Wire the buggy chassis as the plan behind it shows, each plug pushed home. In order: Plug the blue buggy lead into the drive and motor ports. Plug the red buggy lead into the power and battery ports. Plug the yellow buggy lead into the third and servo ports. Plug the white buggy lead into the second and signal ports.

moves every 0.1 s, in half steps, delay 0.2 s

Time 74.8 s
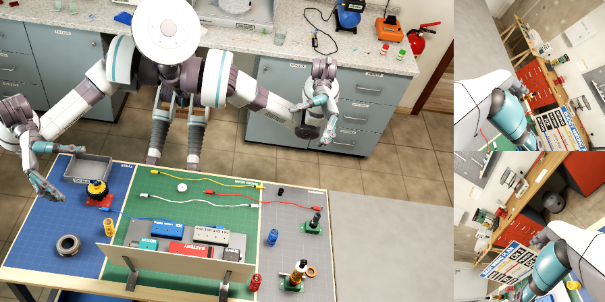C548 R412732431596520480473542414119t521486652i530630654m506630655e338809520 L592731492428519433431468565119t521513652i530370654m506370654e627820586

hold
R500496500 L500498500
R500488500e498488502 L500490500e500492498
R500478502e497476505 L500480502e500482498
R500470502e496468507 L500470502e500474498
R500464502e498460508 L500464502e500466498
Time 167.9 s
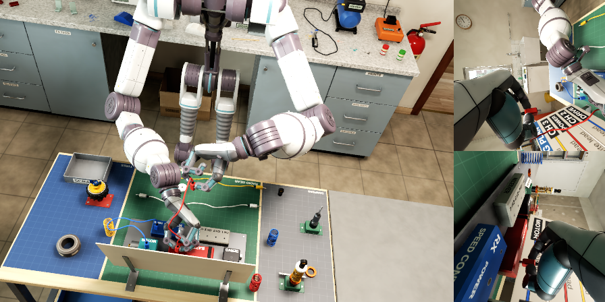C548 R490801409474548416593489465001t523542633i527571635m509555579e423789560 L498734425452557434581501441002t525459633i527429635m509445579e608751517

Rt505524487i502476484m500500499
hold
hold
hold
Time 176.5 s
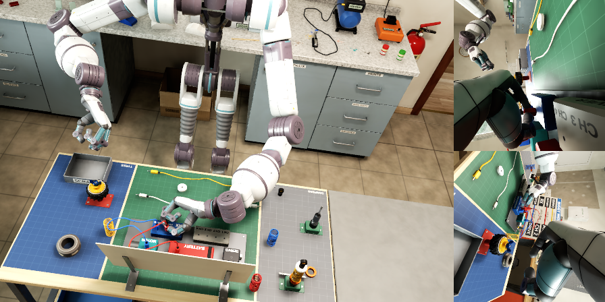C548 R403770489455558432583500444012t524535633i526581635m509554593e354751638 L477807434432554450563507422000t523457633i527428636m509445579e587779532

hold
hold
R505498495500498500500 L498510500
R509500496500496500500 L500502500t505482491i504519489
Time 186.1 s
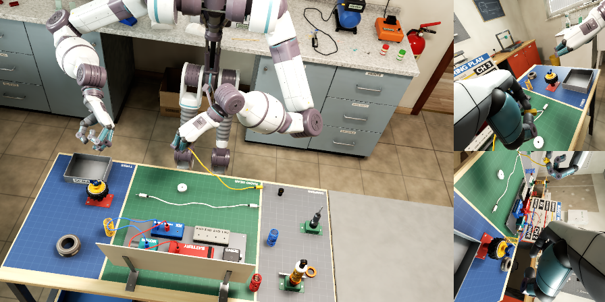C548 R406770489457558431585500447012t524535633i526581635m509555593e353750637 L491768494477597503571515569000t525458633i527431636m509445582e613779546

R504500499 L570416491483534486500
R530502495 L572416492483534486500
R560506489498498500500 L573414494483532486500
R583508478496496499500e547578447 L575414497482532488500
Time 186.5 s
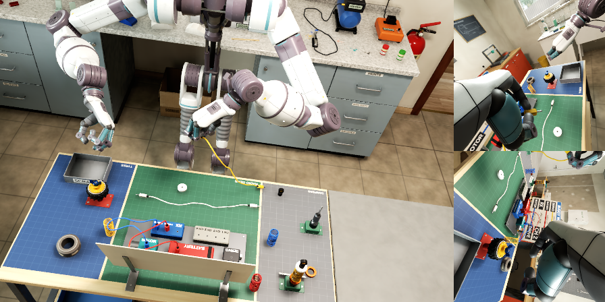C548 R409770488457558431585500447012t524535633i526581635m509554593e354752635 L506751492487599494586514549000t525458633i527431636m509445581e625764538

R598510467e561592432 L577414497480532489500
R607510461498496500500e570592418 L577414495480532489500
R610508457496496501500e574584416 L576412489480532489500
R609512461498494500500e579578422 L575420478480532489500
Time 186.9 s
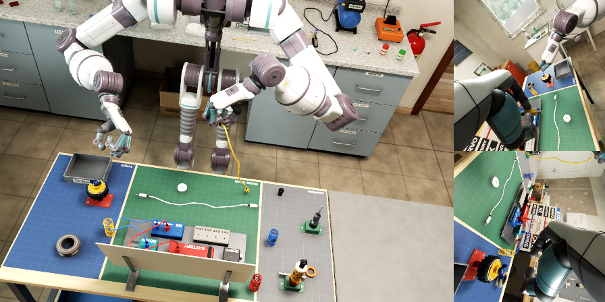C548 R425772483459557429586498449012t524535633i526581635m509554593e362765627 L520735491492598482595513529000t525458633i527431636m509445581e633753536

R609510463496494499500e582570427 L571422467479532491500
R610510470e585562435 L562430455479532493500
R612514476498496500500e587558444 L554444443479532493500
R615510483496494499500e589552453 L543454436479528495500
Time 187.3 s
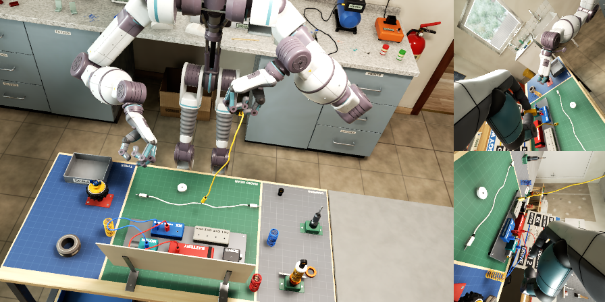C548 R448774475461555426588498452012t524535633i526581635m509554593e379782610 L535718485493595469600509504000t525458633i527431636m509445581e642741535

R616514487496494499500 L535466438481526496500
R615512491496494499500 L527472445482522498500
R615510491496494499500 L523476452482520498500
R614512493 L521482462484518498500
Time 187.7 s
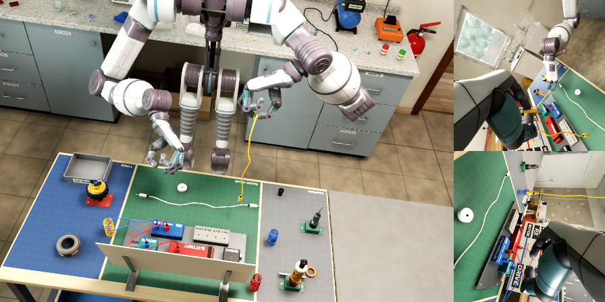C548 R473777471463553424589496455012t524535633i526581635m509554593e398793599 L543709472488590458598505482000t525458633i527431636m509445581e642736533

R614512493496494499500 L518484473486516499500t500497499
R615512491496494499500 L517488479488512499500t500497500
R615514491496494499500 L512490482490508500500t500498500i500503499m500500502
R614512493496494499500 L510492484492506500500
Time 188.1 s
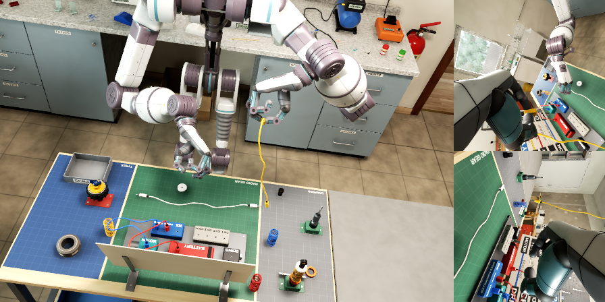C548 R497779469466552421591495458012t524535633i526581635m509554593e417800592 L547705464482585450595502469000t524459633i527431636m509445581e641734531

R614510493e554498453 L507494487494506501500t501497499m500500503
R615512491498494498500e527480426
R609512488497494497500e536482434
R595514489498494500500 L498502498
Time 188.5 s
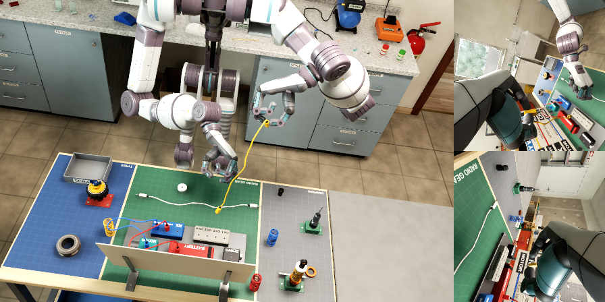C548 R521781467468550419592494461012t524535633i526581635m509554593e434803585 L549703461479582447593500464001t524459633i527431636m509445584e641734530

R576508493498496500500
R542502497
R514502501
hold
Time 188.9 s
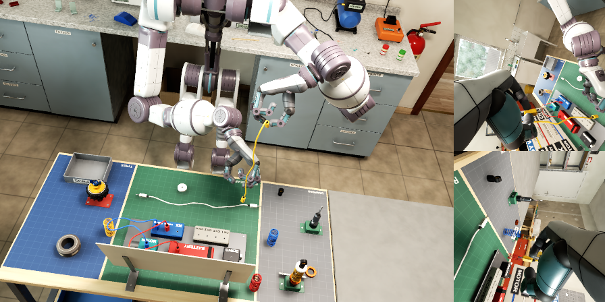C548 R540783465471549418593493463012t524535633i526581635m509555593e443801575 L549703460479582447594500465001t525459633i527431636m509445585e640734530

hold
hold
hold
hold
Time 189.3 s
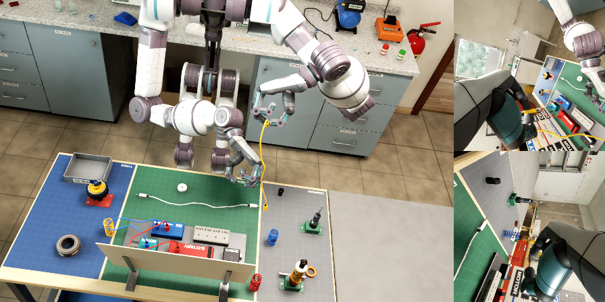C548 R540783465471549418593493463012t524535633i526581635m509555593e445801575 L548703461479582447594500465001t525459633i527431636m509445585e641734530

L502500500
hold
hold
hold
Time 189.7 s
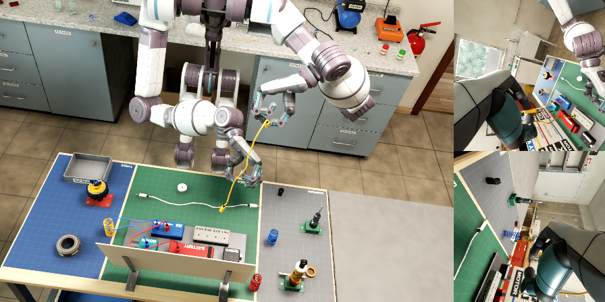C548 R540783465471549417593493464012t524535633i526581635m509555593e445801575 L549703461479582447594500465001t525459633i527431636m509445585e641734530

hold
hold
hold
hold
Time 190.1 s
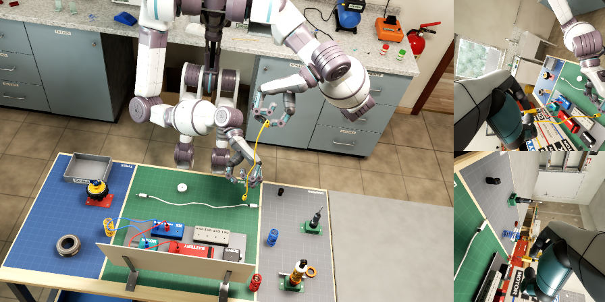C548 R540783465471549417593493464012t524535633i526581635m509555593e445801575 L549703461479582447594500465001t525459633i527431636m509445585e641734530

hold
hold
hold
hold
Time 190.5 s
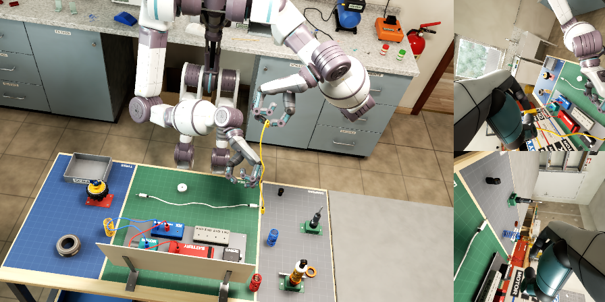C548 R540783465471549417593493464012t524535633i526581635m509555593e445801575 L549703461479582447594500465001t525459633i527431636m509445585e641734530

hold
hold
hold
hold
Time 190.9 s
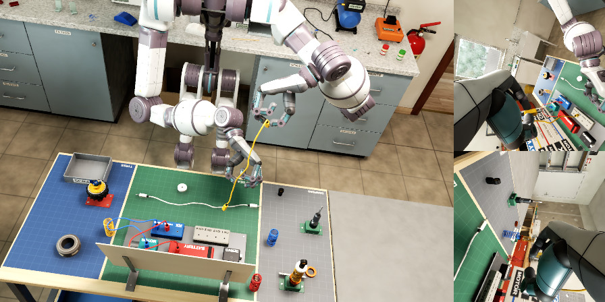C548 R540783465471549417593493464012t524535633i526581635m509555593e445801575 L549703461479582447594500465001t525459633i527431636m509445585e641734530

hold
hold
hold
hold
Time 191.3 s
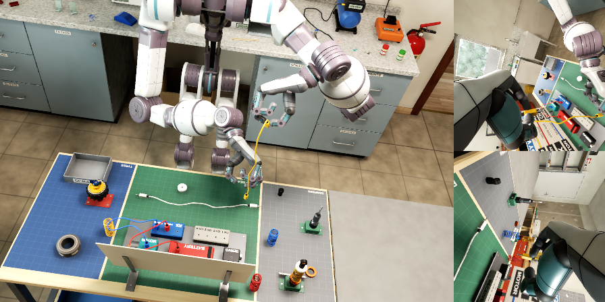C548 R540783465471549417593493464012t524535633i526581635m509555593e445801575 L549703461479582447594500465001t525459633i527431636m509445585e641734530

hold
hold
hold
hold
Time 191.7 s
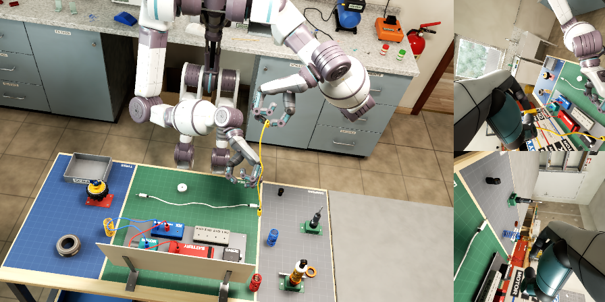C548 R540783465471549417593493464012t524535633i526581635m509555593e445801575 L549703461479582447594500465001t525459633i527431636m509445585e641734530

hold
hold
hold
hold
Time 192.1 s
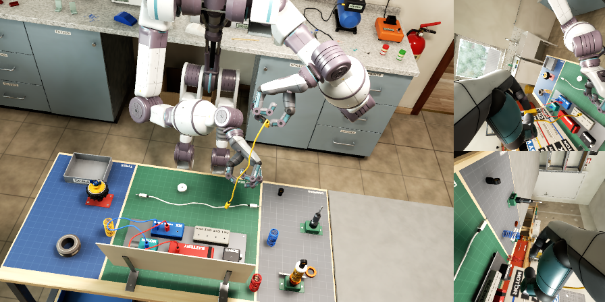C548 R540783465471549417593493464012t524535633i526581635m509555593e445801575 L549703461479582447594500465001t525459633i527431636m509445585e641734530

hold
hold
hold
hold
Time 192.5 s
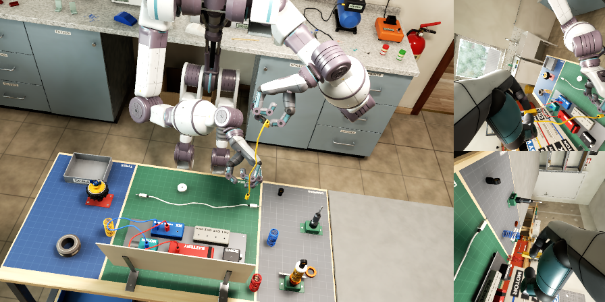C548 R540783465471549417593493464012t524535633i526581635m509555593e445801575 L549703461479582447594500465001t525459633i527431636m509445585e641734530

hold
hold
hold
hold
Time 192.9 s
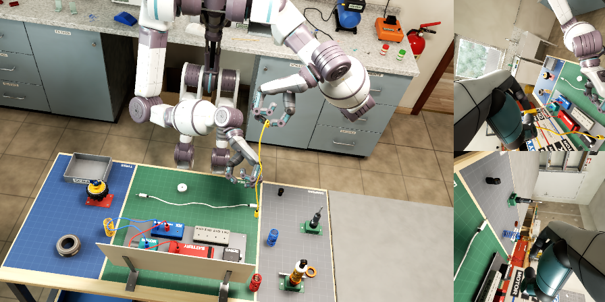C548 R540783465471549417593493464012t524535633i526581635m509555593e445801575 L549703461479582447594500465001t525459633i527431636m509445585e641734530

hold
hold
hold
hold
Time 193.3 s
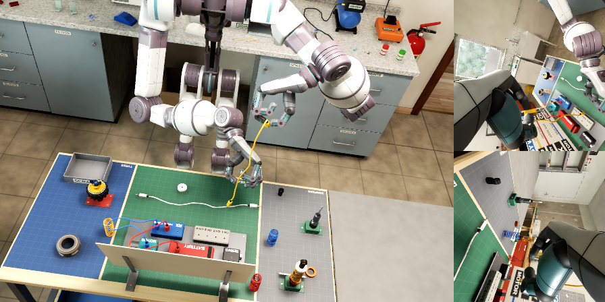C548 R540783465471549417593493464012t524535633i526581635m509555593e445801575 L549703461479582447594500465001t525459633i527431636m509445585e641734530

hold
hold
hold
hold
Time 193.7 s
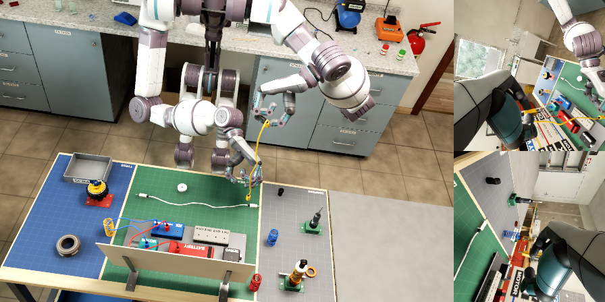C548 R540783465471549417593493464012t524535633i526581635m509555593e445801575 L549703461479582447594500465001t525459633i527431636m509445585e641734530

hold
hold
hold
hold
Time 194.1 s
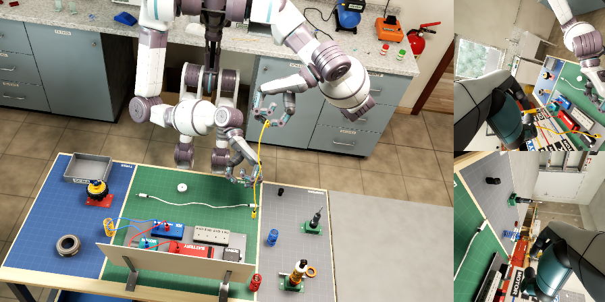C548 R540783465471549417593493464012t524535633i526581635m509555593e445801575 L549703461479582447594500465001t525459633i527431636m509445585e641734530

hold
hold
hold
hold
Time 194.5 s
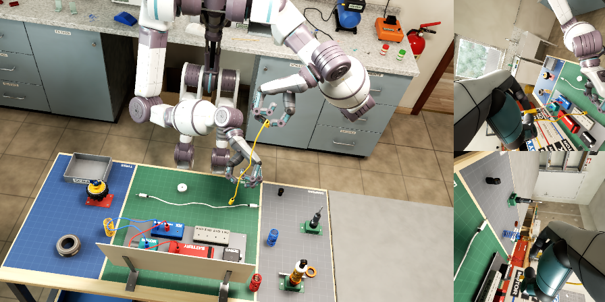C548 R540783465471549417593493464012t524535633i526581635m509555593e445801575 L549703461479582447594500465001t525459633i527431636m509445585e641734530

hold
hold
hold
hold
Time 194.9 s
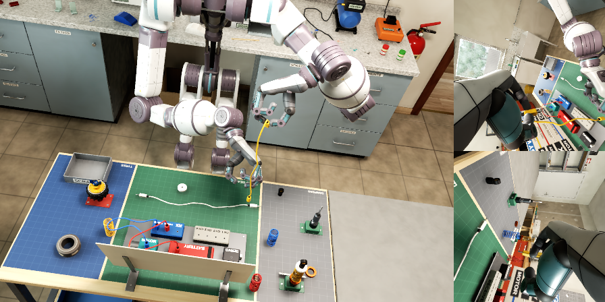C548 R540783465471549417593493464012t524535633i526581635m509555593e445801575 L549703461479582447594500465001t525459633i527431636m509445585e641734530

hold
hold
hold
hold
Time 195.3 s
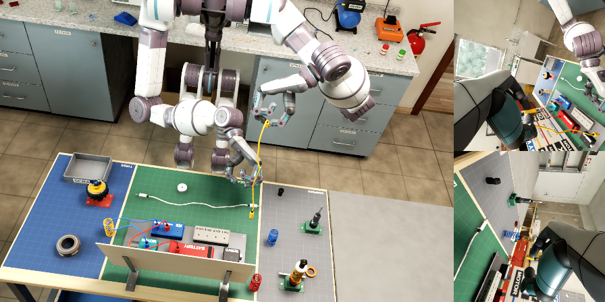C548 R540783465471549417593493464012t524535633i526581635m509555593e445801575 L549703461479582447594500465001t525459633i527431636m509445585e641734530

hold
hold
hold
hold
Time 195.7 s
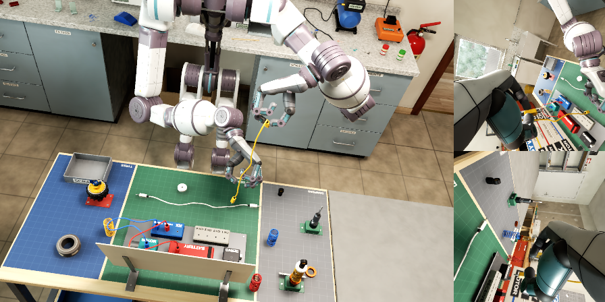C548 R540783465471549417593493464012t524535633i526581635m509555593e445801575 L549703461479582447594500465001t525459633i527431636m509445585e641734530

hold
hold
hold
hold
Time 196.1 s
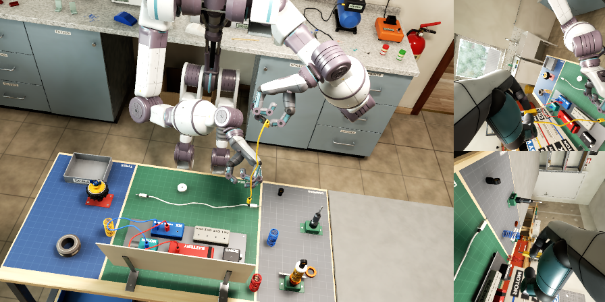C548 R540783465471549417593493464012t524535633i526581635m509555593e445801575 L549703461479582447594500465001t525459633i527431636m509445585e641734530

hold
hold
hold
hold
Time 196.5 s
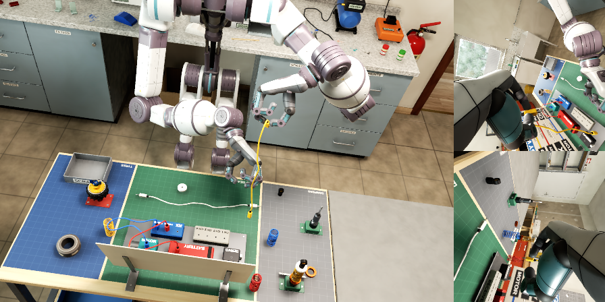C548 R540783465471549417593493464012t524535633i526581635m509555593e445801575 L549703461479582447594500465001t525459633i527431636m509445585e641734530

hold
hold
hold
hold
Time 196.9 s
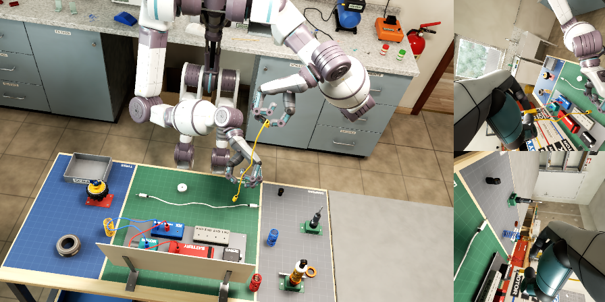C548 R540783465471549417593493464012t524535633i526581635m509555593e445801575 L549703461479582447594500465001t525459633i527431636m509445585e641734530

hold
hold
hold
hold
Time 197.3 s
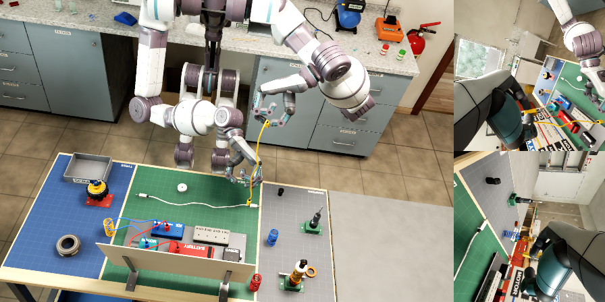C548 R540783465471549417593493464012t524535633i526581635m509555593e445801575 L549703461479582447594500465001t525459633i527431636m509445585e641734530

hold
hold
hold
hold
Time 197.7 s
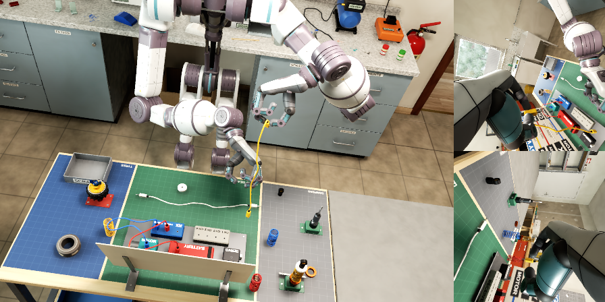C548 R540783465471549417593493464012t524535633i526581635m509555593e445801575 L549703461479582447594500465001t525459633i527431636m509445585e641734530

hold
hold
hold
hold
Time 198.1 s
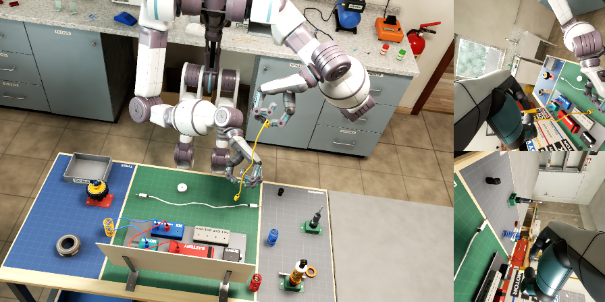C548 R540783465471549417593493464012t524535633i526581635m509555593e445801575 L549703461479582447594500465001t525459633i527431636m509445585e641734530

hold
hold
hold
hold
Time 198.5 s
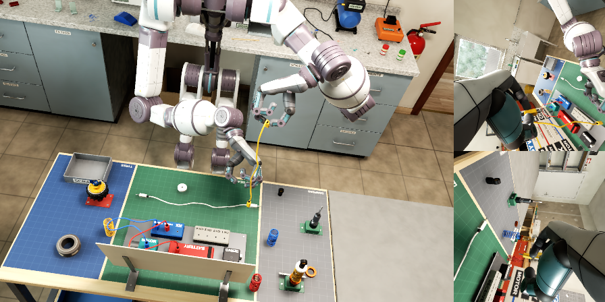C548 R540783465471549417593493464012t524535633i526581635m509555593e445801575 L549703461479582447594500465001t525459633i527431636m509445585e641734530

hold
hold
hold
hold
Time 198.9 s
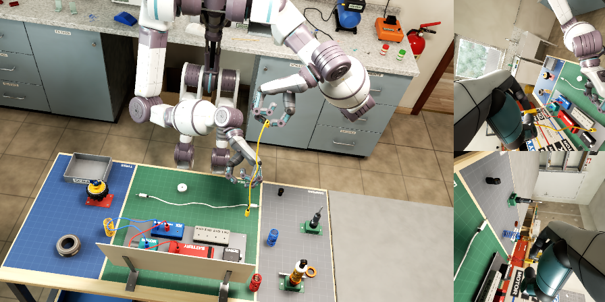C548 R540783465471549417593493464012t524535633i526581635m509555593e445801575 L549703461479582447594500465001t525459633i527431636m509445585e641734530

hold
hold
hold
hold
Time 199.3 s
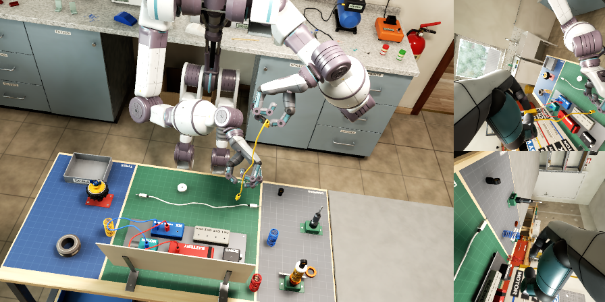C548 R540783465471549417593493464012t524535633i526581635m509555593e445801575 L549703461479582447594500465001t525459633i527431636m509445585e641734530

hold
hold
hold
hold
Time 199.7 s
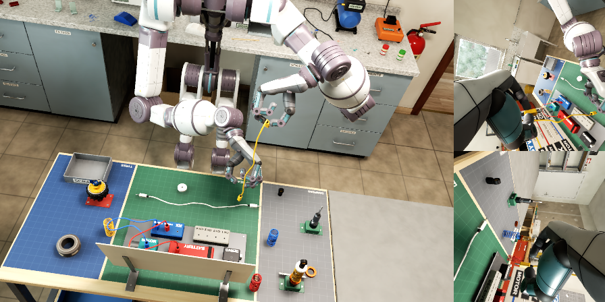C548 R540783465471549417593493464012t524535633i526581635m509555593e445801575 L549703461479582447594500465001t525459633i527431636m509445585e641734530

hold
hold
hold
hold
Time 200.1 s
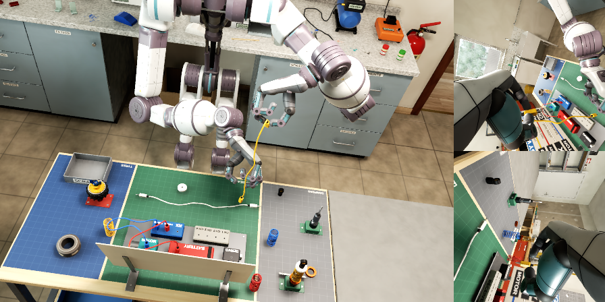C548 R540783465471549417593493464012t524535633i526581635m509555593e445801575 L549703461479582447594500465001t525459633i527431636m509445585e641734530

hold
hold
hold
hold
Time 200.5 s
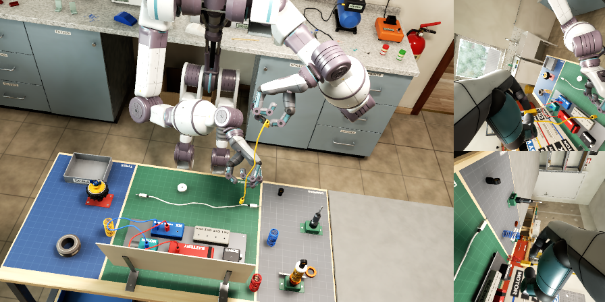C548 R540783465471549417593493464012t524535633i526581635m509555593e445801575 L549703461479582447594500465001t525459633i527431636m509445585e641734530

hold
hold
hold
hold
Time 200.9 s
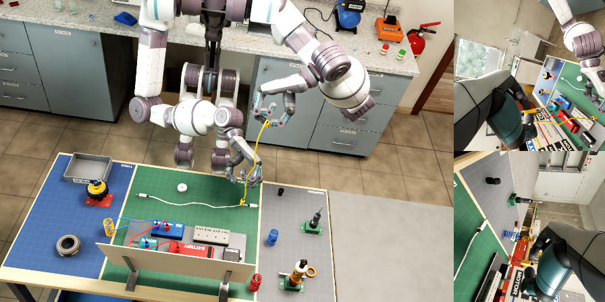C548 R540783465471549417593493464012t524535633i526581635m509555593e445801575 L549703461479582447594500465001t525459633i527431636m509445585e641734530

hold
hold
hold
hold
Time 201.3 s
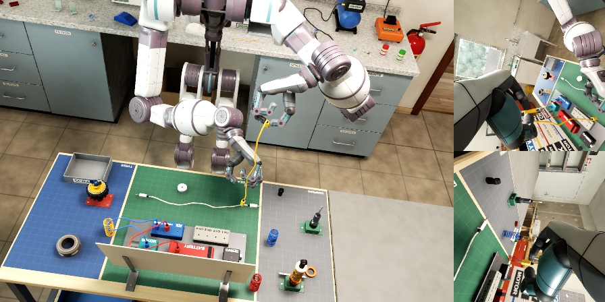C548 R540783465471549417593493464012t524535633i526581635m509555593e445801575 L549703461479582447594500465001t525459633i527431636m509445585e641734530

hold
hold
hold
hold
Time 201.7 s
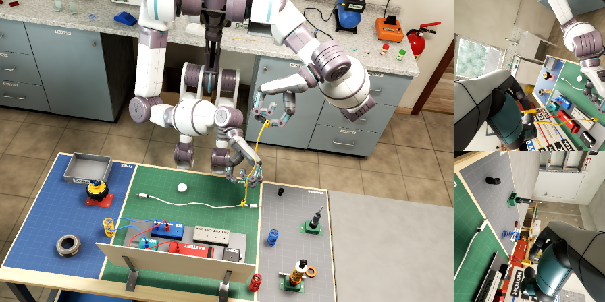C548 R540783465471549417593493464012t524535633i526581635m509555593e445801575 L549703461479582447594500465001t525459633i527431636m509445585e641734530

hold
hold
hold
hold
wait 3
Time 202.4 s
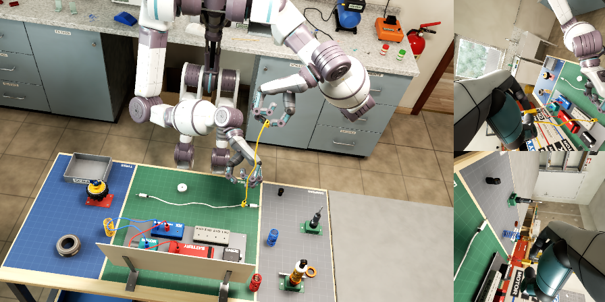C548 R540783465471549417593493464012t524535633i526581635m509555593e445801575 L549703461479582447594500465001t525459633i527431636m509445585e641734530

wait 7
R510504482502508500500
R519510463504518501500
R526512449505524503500
R527514445505528503500e573482457
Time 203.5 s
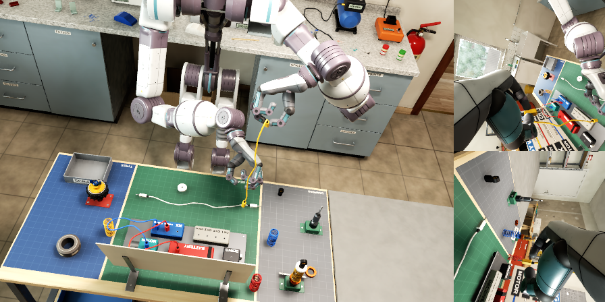C548 R541784463468549419591493460013t524535633i526581635m509555593e447801574 L549703461480582447594500465001t525459633i527431636m509445585e641734530

R519508443505524503500e543468438
R504506446504518501500e513464433
R489500457502510500500e492470447
R484502470e480480463
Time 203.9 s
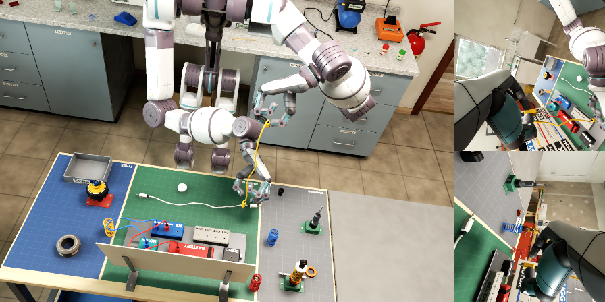C548 R546786452454552428583497445012t524535633i526581635m509555593e461798566 L549703461479582447594500465001t525459633i527431636m509445585e641734530

R489498485e482488480
Re491494494
hold
Rt500502500i500498500
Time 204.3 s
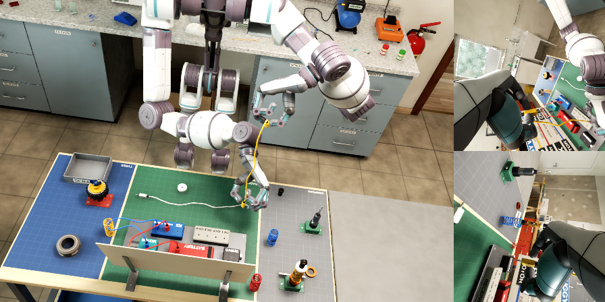C548 R543786446452552430581498442013t524535633i526581635m509555593e458793558 L549703461479582447594500465001t525459633i527431636m509445585e641734530

Rt500505500i500495500 L500502500
hold
Ri500495500
Ri501495500
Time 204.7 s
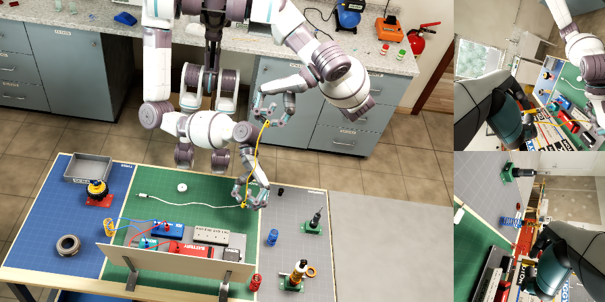C548 R543786446452552430582497442007t524539633i526577635m509554593e458793558 L549703461479582447594500465001t525459633i527431636m509445585e641734531

Rt500501500i501495500
Rt500503500i501495500
Rt500504500i500495500
Rt500499500i500499500
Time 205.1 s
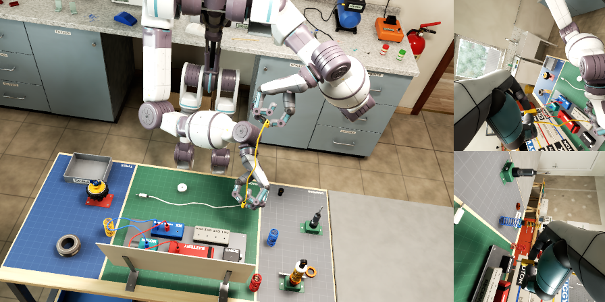C548 R543786447452552430582497442002t524541633i527571636m509554593e458793558 L549703461479582447594500465001t525459633i527431636m509445585e641734531

Rt500501499i500498498m500500498
Rt501502498i501497497m500499496
Rt501505498i501496498
Rm500500496
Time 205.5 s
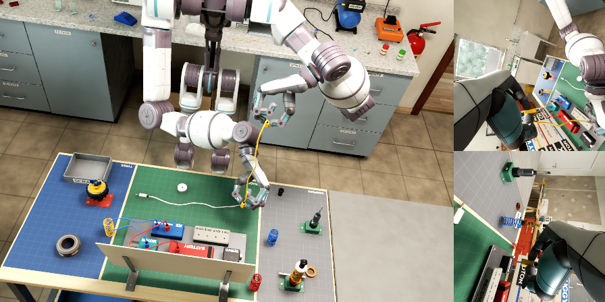C548 R543786446452552430582497442001t524541633i527570635m509554591e458793558 L549703461479582447594500465001t525459633i527431636m509445585e641734531

Rt500504499m500500496
Rm500500496
R499500496m500500496 L498502498498500500500t501496498
R494502474497496497500t501507498i501493497m500500496 L492518480494496501500t501495498i501504498m500500499
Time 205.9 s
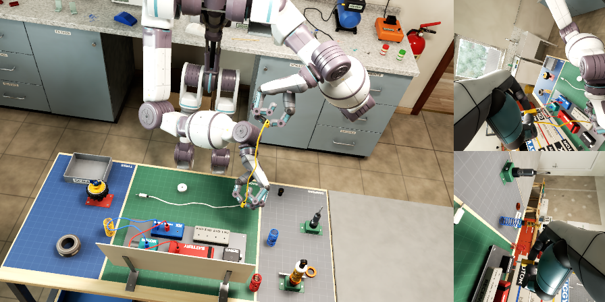C548 R543786446452552430582497442000t524542633i528570635m509554586e458793558 L549703461479582447594500465001t525459633i527431636m509445585e641734531

R489504448495490495500t501508497i501492496m500500497 L485538460489492502500m500500498
R481510420493482494500t501508497m500501497 L475558439483488504500i501505498m500500497
R474510400492478492500t501508497 L470568425478484505500t501494498i501506497m500500497
R470512390490476491500m500501498 L469574421478482505500m500499497
